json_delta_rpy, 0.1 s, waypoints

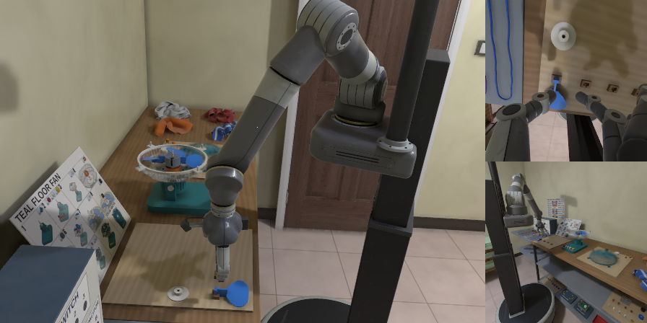R 297 430 90, 2 -4 -100, 49 -87 5, 35, tips 0 -31 175, 30 125 157, 0 28 178, -30 125 157. Base. Camera -50 1240 805, 32 -85 -42, -93 -37 6

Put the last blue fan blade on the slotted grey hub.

{"arm": {"position": {"x": -17.2, "y": 16.4, "z": -8.8}, "rotation": {"roll": 0.9, "pitch": 0.0, "yaw": -8.1}, "grip": 0.24, "thumb": {"thumb_x": 0.0, "thumb_y": -0.1, "thumb_z": -0.1}, "index": {"index_x": 0.0, "index_y": -0.1, "index_z": 0.4}, "middle": {"middle_x": 0.0, "middle_y": 0.4, "middle_z": 0.1}, "ring": {"ring_x": 0.0, "ring_y": -0.4, "ring_z": 0.5}}, "base": {"forward": 0.2, "left": 0.0, "turn_left": 0.0}}
